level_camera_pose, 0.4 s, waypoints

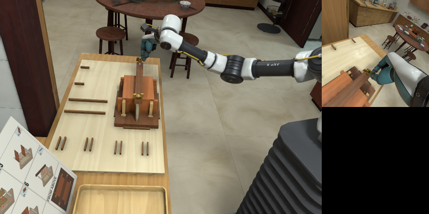R -17 596 1080, -21 97 -9, -43 -1 90, 0, tips 15 37 124, 17 51 125, 6 45 62, -10 42 56, -22 42 51. Base. Camera 777, 7 63 77, 99 -10 0
R496649520479597491457499590000t500500500i500500500m500500500r500500500l500500500 B500500500

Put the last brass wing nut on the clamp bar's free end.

R495649520486599496457498590000t503515495i501495497r500501499l501500500
